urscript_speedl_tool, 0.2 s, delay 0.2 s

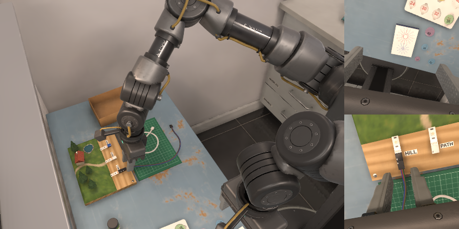R -146 763 495, -18 98 -9, -45 0 89, 27. L 132 585 223, 0 100 0, -50 0 87, 110. Camera 807, -1 74 67, 100 1 0

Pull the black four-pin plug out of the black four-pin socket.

speedl(in_tool([0.011, 0.004, 0.029, 0.00, 0.00, 0.00]), a=5) # right
rq_move(192) # right
speedl(in_tool([0.000, 0.000, 0.000, 0.00, 0.00, 0.00]), a=5) # left
rq_move(0) # left
